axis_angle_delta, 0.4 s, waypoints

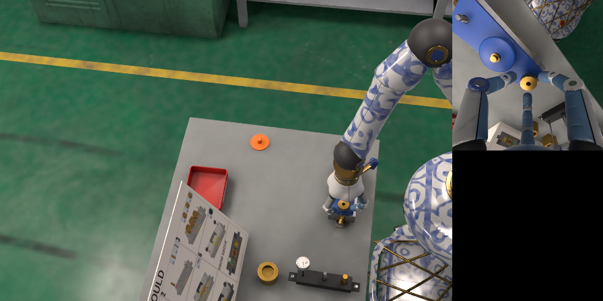R 381 47 80, -1 0 -100, -28 96 0, 43, tips 0 -29 146, 25 15 146, -26 14 146. Base. Camera 417 793 1558, 17 -50 -85, -98 -19 -9

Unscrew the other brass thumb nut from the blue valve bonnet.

position: 0.0 -0.3 0.0; rotation: -0.02 0.00 -1.00 50.3; gripper: 4.3; thumb: 0.0 0.0 0.0; index: 0.0 0.0 0.0; middle: 0.1 0.1 0.0
base: 0.0 0.0 0.0
